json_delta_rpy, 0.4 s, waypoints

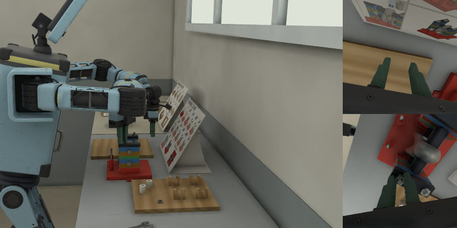R 343 -84 163, 0 -1 -100, 83 56 0, 16. L 546 227 100, 1 0 -100, -14 -99 0, 35. Base. Camera 70 -1742 648, 27 94 -22, 96 -27 3

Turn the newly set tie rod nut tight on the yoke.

{"right": {"position": {"x": 0.2, "y": -1.0, "z": 0.1}, "rotation": {"roll": 0.5, "pitch": -0.4, "yaw": -54.4}, "grip": 0.06}, "left": {"position": {"x": 0.2, "y": -0.3, "z": 0.1}}, "base": {"forward": 0.0, "left": 0.1, "turn_left": 0.0}}
